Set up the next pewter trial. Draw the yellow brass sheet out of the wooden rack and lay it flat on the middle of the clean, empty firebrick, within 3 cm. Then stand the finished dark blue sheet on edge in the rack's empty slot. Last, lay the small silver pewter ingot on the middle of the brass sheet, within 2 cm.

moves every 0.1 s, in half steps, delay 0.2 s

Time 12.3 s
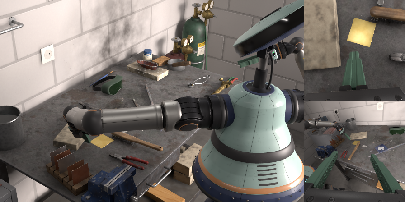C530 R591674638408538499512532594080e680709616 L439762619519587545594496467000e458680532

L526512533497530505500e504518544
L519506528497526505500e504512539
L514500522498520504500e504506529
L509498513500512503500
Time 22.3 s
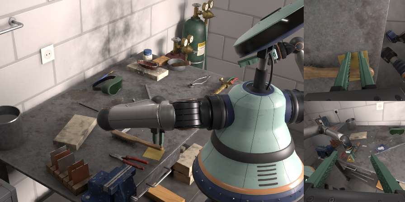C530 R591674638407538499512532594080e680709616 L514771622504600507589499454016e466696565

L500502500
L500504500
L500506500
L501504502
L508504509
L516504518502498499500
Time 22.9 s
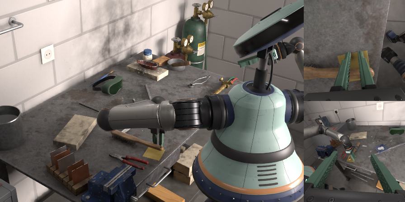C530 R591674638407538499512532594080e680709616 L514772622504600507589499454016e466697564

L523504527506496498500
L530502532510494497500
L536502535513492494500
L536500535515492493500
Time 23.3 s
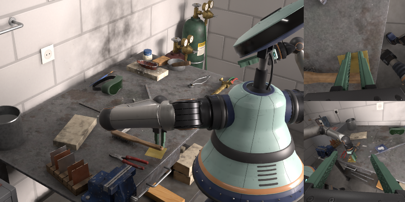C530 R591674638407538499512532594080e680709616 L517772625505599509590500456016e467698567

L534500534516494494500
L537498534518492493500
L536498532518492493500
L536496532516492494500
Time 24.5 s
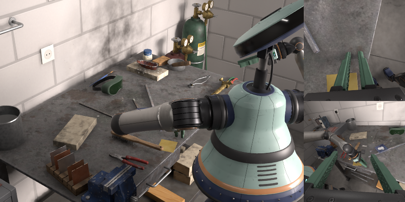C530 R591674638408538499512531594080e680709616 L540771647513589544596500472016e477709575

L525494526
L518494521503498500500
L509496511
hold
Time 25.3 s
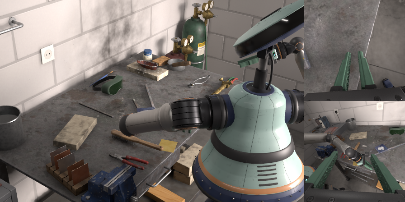C530 R591674638407538499512532594080e680709616 L548770655513585551597500476016e484713580

L468472469502524499500
L459480461502532499500
L455488457503536497500
L457496456503538497500
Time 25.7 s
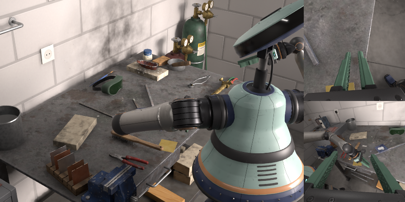C530 R591674638407538499512532594080e680709616 L543765650520584550593500463016e477709576

L457500456503538497500
L454500455503538497500
L455504454503536497500
L454506455503534497500
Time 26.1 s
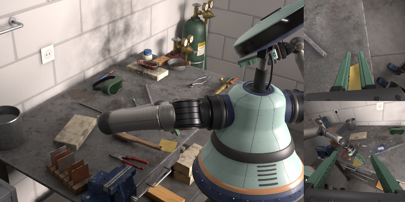C530 R591674638407538499512532594080e680709616 L533764640535582545579499439016e466700563

L463512463502524499500
L472516474500516500500
L485512486500508500500
hold
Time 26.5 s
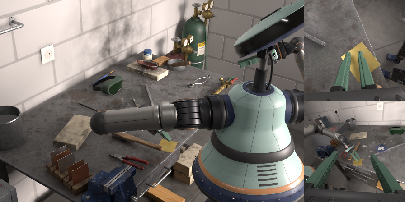C530 R591674638407538499512532594080e680709616 L524766632545581538565500424016e461693553

hold
L500500500
hold
L503504500
L504508502
L507510502
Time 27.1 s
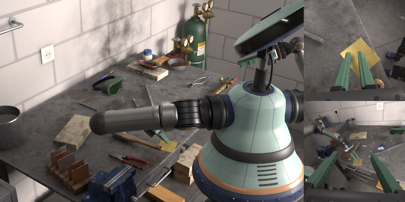C530 R591674638407538499512532594080e680709616 L523767631546581537563500423016e461693551

L507510502
L503510500
L500510500
L500510500
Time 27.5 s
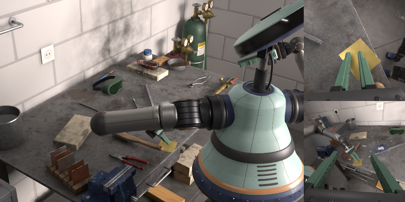C530 R591674638407538499512532594080e680709616 L524769631546581537563500423016e461694552

L500512500
L500512500
L500500500
hold
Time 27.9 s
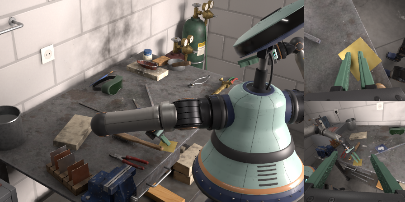C530 R591674638407538499512531594080e680709616 L524771631546581537563500423017e462695553

hold
hold
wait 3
L507502505
L513502512501498502500
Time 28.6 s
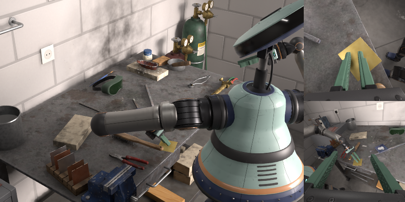C530 R591674638407538499512532594080e680709616 L524771631546581537563500423016e462695553

L523504520500496500500
L529504525500494500500
L532504528500494500500
L533504529500494500500
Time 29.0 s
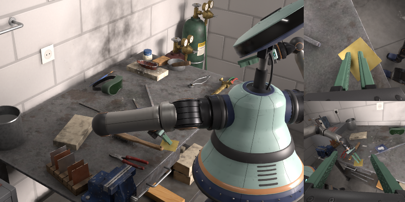C530 R591674638407538499512531594080e680709616 L527771634545581538564500423016e463696555

L533504529500494500500
L533506529500494500500
L530506529500494500500
L530506529498494501500
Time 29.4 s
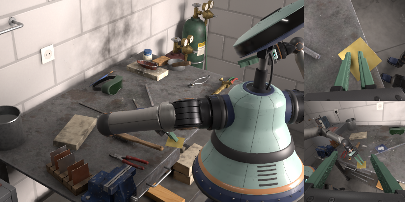C530 R591674638408538499512531594080e680709616 L534771640543581540567500426016e466700562

L532506528498494501500
L532506528500494500500
L525506523
L518506518500498500500
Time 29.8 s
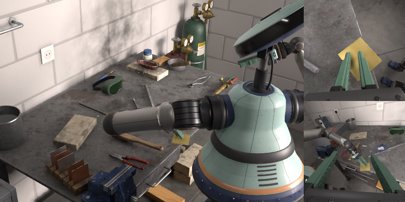C530 R591674638408538499512531594080e680709616 L541771646541581541570500429016e471704568

hold
L503506503
hold
hold
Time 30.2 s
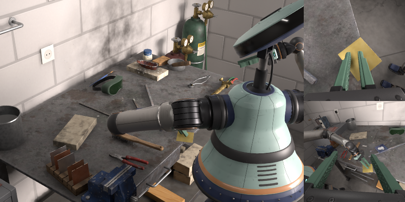C530 R591674638407538499512532594080e680709616 L545771650541581542572500430016e474706572

L500484500500498500508
L500468500500498500516
L501460502500500500500
L500466500
L500478500
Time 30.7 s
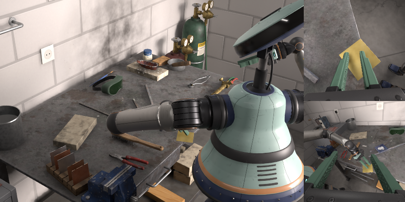C530 R591674638408538499512532594080e680709616 L545767650540581543572501431030e473705572

L500492500
hold
L500500500
hold
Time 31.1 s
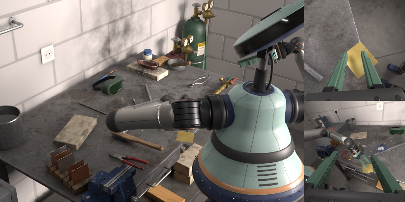C530 R591674638407538499512532594080e680709616 L545762650540581542572500431032e472703572

L504500499500500497500
L514498498499500493500
L529498494500502487500e503500503
L543496492500502482500e502498506
L556490489500502476500e504504505
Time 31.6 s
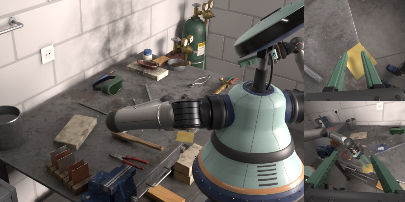C530 R591674638407538499512532594080e680709616 L546762650542580542572498431032e472704572

L569484485500502469500e507508505
L578480480497502463500e507508505
L582474479496500459500e508508506
L585466480496496453500e510510505
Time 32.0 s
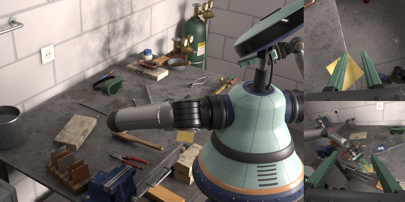C530 R591674638407538499512532594080e680709616 L558760647557571541570485430032e473704573

L582458479495494449500e510512505
L580450479491490444500e511514506
L571444484490486443500e512512508
L557444490487482442500e514512507
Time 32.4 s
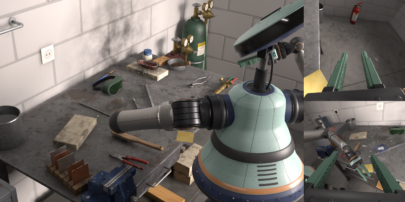C530 R591674638407538499512532594080e680709616 L576753642577550541562460432032e475706575

L544446496485478442500e515514508
L528452502483474443500e515514508
L512458511479468444500e515514508
L497470515476464447500e516516507
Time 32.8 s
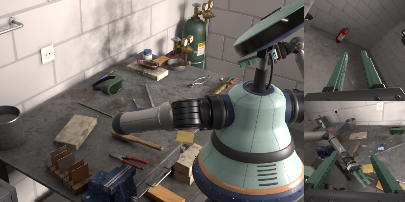C530 R591674638407538499512532594080e680709616 L589741640586519548546430446032e478709576

L482486518477460454500e515516505
L467502517476458457500e515516505
L456516517476456463500e515514505
L448530513474454470500e515514505
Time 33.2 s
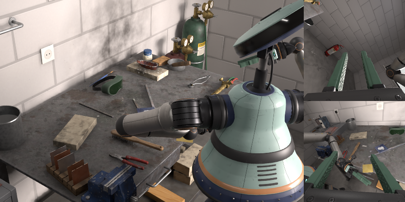C530 R591674638407538499512532594080e680709616 L589735643573498568525408470032e481712578

L441540505474454475500e515512505
L439548497476454481500e515512505
L436552489475456487500e515512505
L438552483477458491500e514512504
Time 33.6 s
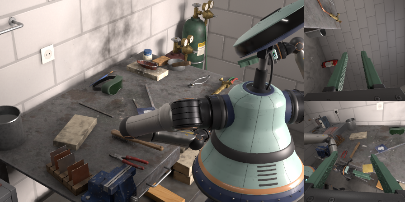C530 R591674638407538499512532594080e680709616 L578741645546500589508400496032e485715579

L439550478480462496500e513510502
L444546472483466499500e513510502
L448542471484468500500e511510504
L455534473486472502500e511508504
